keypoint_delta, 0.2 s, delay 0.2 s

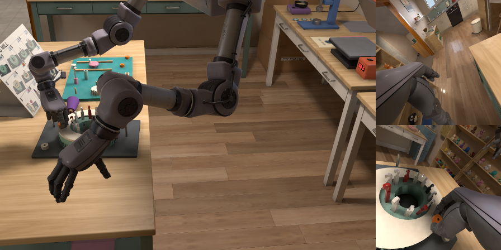R -456 854 1295, 0 100 0, 58 0 -81, 17, tips 15 30 124, 22 61 125, 5 63 125, -12 43 56, -28 40 51. L -224 620 700, 0 100 0, 87 0 49, 96, tips 15 12 123, 26 -105 124, 5 -106 125, -16 -106 122, -40 -102 103. Base. Camera 947, 2 55 84, 100 -3 0

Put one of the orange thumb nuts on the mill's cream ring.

R501500499512500490486500508t500507498i500498500m500495498r500500500l500500500 B500500500
